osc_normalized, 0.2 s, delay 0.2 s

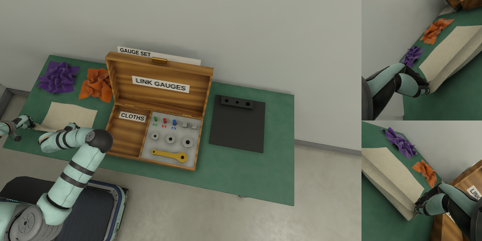R 421 -68 83, 0 0 -100, 100 0 0, 0, tips 13 37 105, 19 45 106, 2 38 105. L 416 170 81, 0 0 -100, -100 0 0, 0, tips 13 -33 105, 19 -41 105, 4 -38 104. Base. Camera 200 -653 1107, 35 7 -93, 19 -98 0

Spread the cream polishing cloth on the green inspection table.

[0.101, 0.002, 0.027, 0.000, 0.000, 0.000, 1.00, 0.000, 0.000, 0.000, 0.000, 0.000, 0.000, 0.000, 0.000, 0.000, 0.117, -0.002, 0.031, 0.000, 0.000, 0.000, 1.00, 0.000, 0.000, 0.000, 0.000, 0.000, 0.000, 0.000, 0.000, 0.000, 0.000, 0.000, 0.000]
